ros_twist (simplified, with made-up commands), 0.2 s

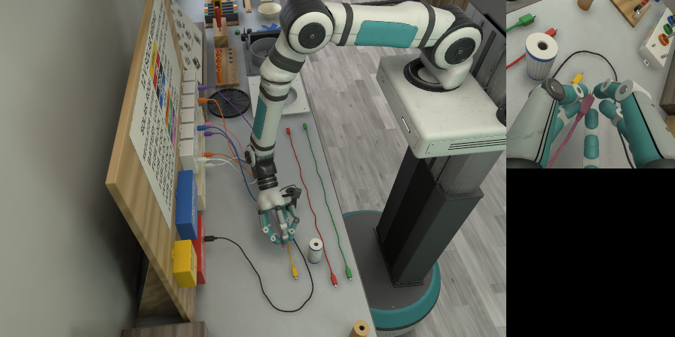R 479 229 106, -18 77 -61, 97 3 -24, 23, tips 0 -19 147, 18 -5 147, 11 15 146, -11 17 147, -19 -7 147. Base. Camera 561 767 1059, -1 -65 -76, -100 8 -5

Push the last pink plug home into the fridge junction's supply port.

twist: {linear: {x: 0.000, y: 0.000, z: 0.000}, angular: {x: 0.00, y: 0.00, z: 0.00}}
gripper: {position: 0.019}
thumb: {thumb_x: 0.000, thumb_y: 0.000, thumb_z: 0.000}
index: {index_x: 0.000, index_y: 0.000, index_z: 0.000}
middle: {middle_x: 0.000, middle_y: 0.000, middle_z: 0.000}
ring: {ring_x: -0.001, ring_y: -0.005, ring_z: -0.003}
little: {little_x: -0.001, little_y: 0.006, little_z: -0.005}
cmd_vel: {linear: {x: 0.000, y: 0.000}, angular: {z: 0.00}}
